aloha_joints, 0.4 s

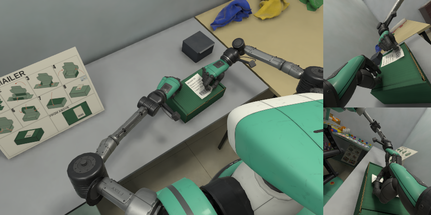R joints 67 49 -75 65 140 -82 -86, 478 -197 880, -25 39 -88, 0 91 41, 0, tips 18 39 106, 19 50 108, 7 45 63, -10 43 56, -22 41 51. L joints 75 35 -94 93 69 -7 1, 534 -69 889, 27 -44 -86, -39 76 -51, 6, tips 15 -37 124, 21 -58 126, 4 -58 125, -12 -58 122, -28 -61 109. Torso joints 267. Base. Camera 14 300 1777, 45 -26 -85, -47 -88 2
[1.312, 0.612, -1.646, 1.625, 1.197, -0.127, 0.021, 0.06, 0.015, -0.037, 0.124, 0.021, -0.058, 0.126, 0.004, -0.058, 0.125, -0.012, -0.058, 0.122, -0.028, -0.061, 0.109, 1.174, 0.853, -1.307, 1.129, 2.437, -1.429, -1.508, 0.00, 0.018, 0.039, 0.106, 0.019, 0.050, 0.108, 0.007, 0.045, 0.063, -0.010, 0.043, 0.056, -0.022, 0.041, 0.051, 0.267, 0.000, 0.000, 0.000]

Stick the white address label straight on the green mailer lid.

[1.301, 0.608, -1.626, 1.625, 1.181, -0.135, 0.026, 0.23, 0.007, -0.020, 0.126, 0.021, -0.058, 0.126, 0.004, -0.058, 0.125, -0.013, -0.058, 0.122, -0.028, -0.061, 0.109, 1.175, 0.852, -1.307, 1.128, 2.436, -1.429, -1.507, 0.00, 0.021, 0.048, 0.102, 0.021, 0.043, 0.103, 0.007, 0.045, 0.063, -0.010, 0.043, 0.056, -0.021, 0.041, 0.051, 0.267, 0.000, 0.000, 0.000]
